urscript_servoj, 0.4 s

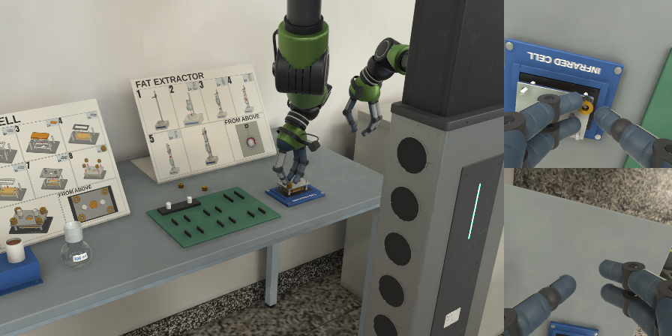R joints 20 -18 106 28 -58 132, 389 -290 142, 0 0 -100, -95 -32 0, 20, tips 0 -19 146, 12 18 146, -12 18 146. L joints -46 9 64 -24 -105 -36, 362 -11 63, 2 0 -100, -13 99 -1, 10, tips 0 14 145, 12 -13 147, -12 -13 147. Torso joints 803. Base. Camera -678 854 681, 75 -53 -40, -57 -82 2
servoj([0.3572, -0.3226, 1.8530, 0.4945, -1.0126, 2.3031]) # right
rq_move(215) # right
set_thumb([0.000, -0.019, 0.146]) # right
set_index([0.012, 0.018, 0.146]) # right
set_middle([-0.012, 0.018, 0.146]) # right
servoj([-0.8081, 0.1626, 1.1157, -0.4145, -1.8367, -0.6223]) # left
rq_move(235) # left
set_thumb([0.000, 0.014, 0.145]) # left
set_index([0.012, -0.013, 0.147]) # left
set_middle([-0.012, -0.013, 0.147]) # left
set_torso([0.803])
set_base([0.000, 0.000, 0.0000])

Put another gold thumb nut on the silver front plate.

servoj([0.3578, -0.3237, 1.8542, 0.4951, -1.0129, 2.3024]) # right
rq_move(214) # right
set_thumb([0.000, -0.019, 0.145]) # right
set_index([0.012, 0.019, 0.147]) # right
servoj([-0.6464, 0.2105, 1.0526, 0.1794, -1.9367, 0.2699]) # left
rq_move(234) # left
set_middle([-0.012, -0.013, 0.146]) # left
set_base([0.000, 0.000, 0.0002])
